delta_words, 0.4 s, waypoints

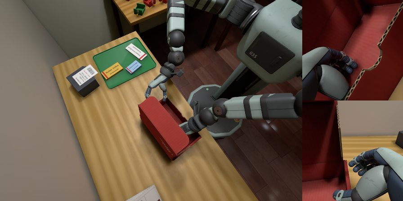R 10 637 273, 8 67 -74, -99 0 -10, 50, tips 13 8 104, 18 72 106, 3 70 105, -10 71 102. L 112 744 148, 0 100 -1, 93 1 37, 40, tips 12 -13 104, 18 -66 105, 3 -66 105, -10 -66 102. Base. Camera 759, -2 92 39, 100 3 0

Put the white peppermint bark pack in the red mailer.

R left 2 down 2 away 8 ccw 3 close 1t500500500i500500500m500500500r500500500 L right 2 down 12 tipaway 0 close 15t502492500i500500500m500500500r500500500 B500500500
